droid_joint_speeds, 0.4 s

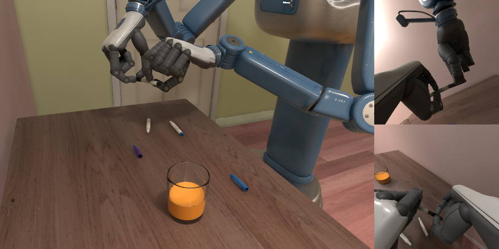R joints 40 13 -39 99 33 -91 43, 727 39 147, -23 23 -95, 96 18 -19, 0, tips 24 54 154, 26 79 157, 9 64 90, -14 61 80, -31 59 72. L joints 12 24 -44 121 -47 -65 68, 717 114 163, 74 7 -67, -66 -13 -74, 0, tips 24 -53 154, 26 -77 157, 9 -64 89, -14 -61 80, -31 -59 72. Torso joints 380. Camera 984 772 394, -46 -77 -44, -87 49 6

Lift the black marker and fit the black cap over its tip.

[0.04, 0.00, -0.07, -0.01, 0.03, 0.03, 0.07, 1.00, 0.000, 0.000, 0.000, 0.000, 0.000, 0.000, 0.000, 0.000, 0.000, 0.000, 0.000, 0.000, 0.000, 0.000, 0.000, 0.00, 0.00, 0.00, 0.00, 0.00, 0.00, 0.00, 1.00, 0.000, 0.000, 0.000, 0.000, 0.000, 0.000, 0.000, 0.000, 0.000, 0.000, 0.000, 0.000, 0.000, 0.000, 0.000, 0.000]
